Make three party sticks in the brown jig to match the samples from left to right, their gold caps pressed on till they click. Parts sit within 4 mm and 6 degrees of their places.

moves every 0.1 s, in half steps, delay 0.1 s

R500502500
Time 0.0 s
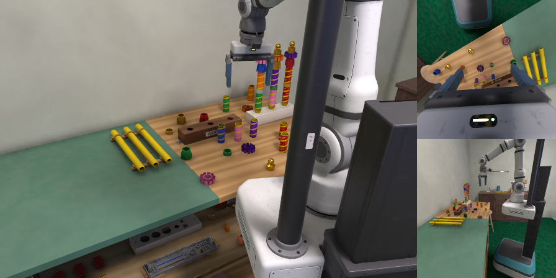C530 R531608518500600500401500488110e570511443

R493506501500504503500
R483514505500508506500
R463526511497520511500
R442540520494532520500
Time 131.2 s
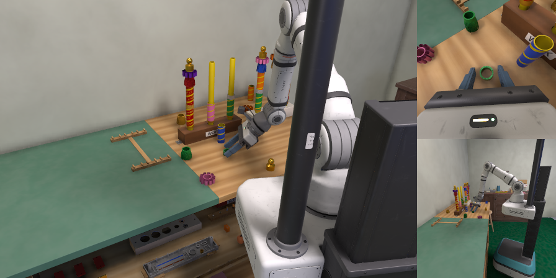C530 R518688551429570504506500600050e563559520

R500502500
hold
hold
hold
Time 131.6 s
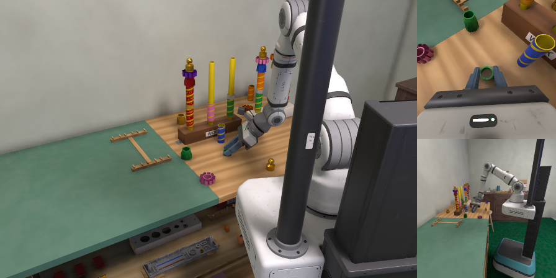C530 R518688551429570504506500600030e563559521

hold
R500502500500500500494
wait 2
R500490500
R499474501
R500444506499504499500
R500420511499506499500
R500396523499512499500
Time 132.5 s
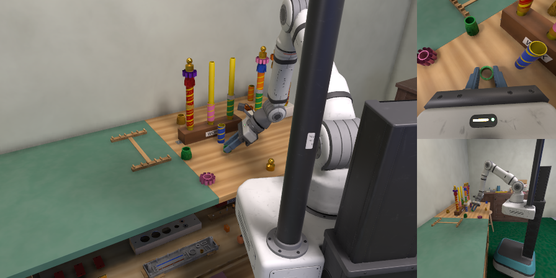C530 R518683552429571505507500600030e563555518

R501386533497518497500
R501380538497522497500
R499378540500524497500
R499378540500526497500
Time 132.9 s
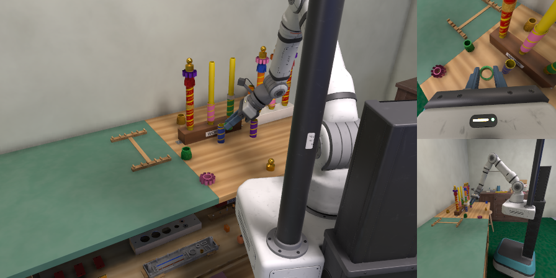C530 R518660557432572511518501598030e565538504

R499378540503528497500
R501380541503530497500
R501380544504532499500
R498382549504538499500
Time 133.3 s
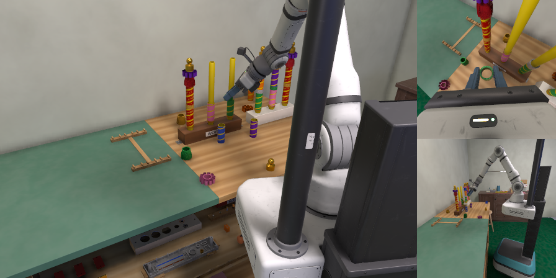C530 R519635565437573525537500593030e566525487

R491388554503542500500
R479406559501540504500
R472430560501536507500
R472468549501524507500
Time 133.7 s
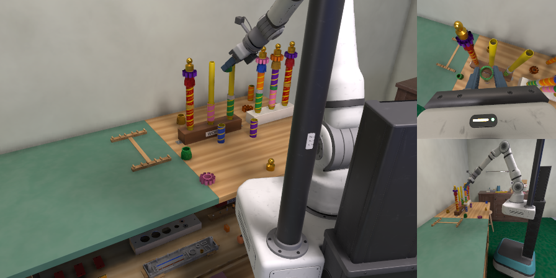C530 R517612576446572543560498580030e565519475

R475494532501512504500
R486506514
hold
hold
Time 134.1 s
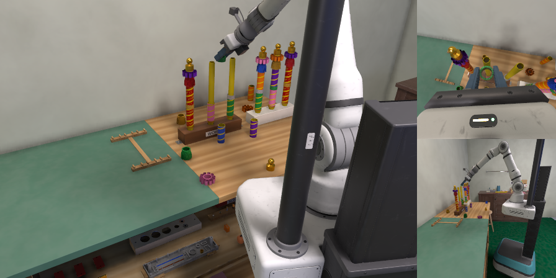C530 R512608584449571549569500572030e563520477

hold
hold
R493504507
R484506515
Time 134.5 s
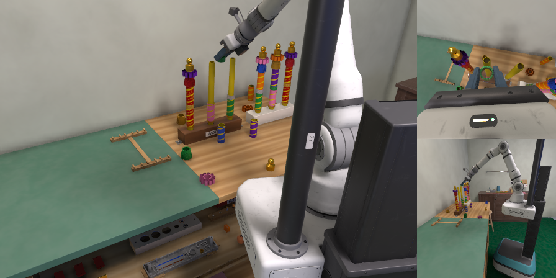C530 R512608583449570549569500572030e563520477

R471508528
R465510533
R468508531
R477506522
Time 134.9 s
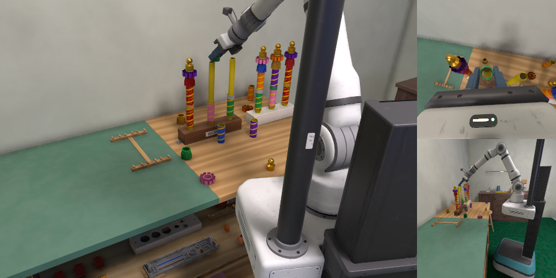C530 R506609589449571549569500573030e560523482

R488508511
R497512503
R500518500
R501518499
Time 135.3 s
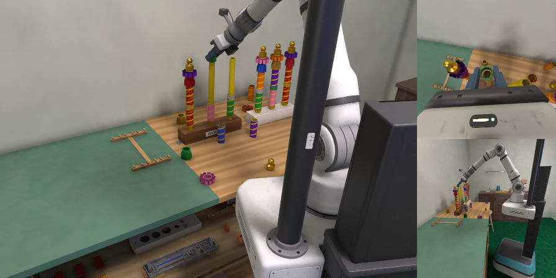C530 R504610591449570549569500572030e559525485

R501514499
hold
hold
R500502500
